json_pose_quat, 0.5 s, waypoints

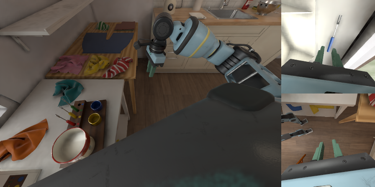R 487 -242 203, 2 14 -99, 98 -18 0, 28. L 211 736 75, 19 -33 -93, 46 86 -21, 25. Base. Head -26 54. Camera 166 -32 541, 52 -25 -81, -43 -90 0
{"right": {"position": [0.487, -0.242, 0.203], "rotation": [0.048, -0.765, -0.640, -0.056], "gripper": 0.028}, "left": {"position": [0.211, 0.736, 0.075], "rotation": [0.133, 0.221, 0.956, -0.141], "gripper": 0.025}, "base": [0.000, 0.000, 0.000], "head": [-0.449, 0.949]}

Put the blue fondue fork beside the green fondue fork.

{"right": {"position": [0.487, -0.242, 0.204]}, "left": {"position": [0.210, 0.734, 0.043], "rotation": [0.133, 0.218, 0.958, -0.134]}, "head": [-0.448, 0.948]}
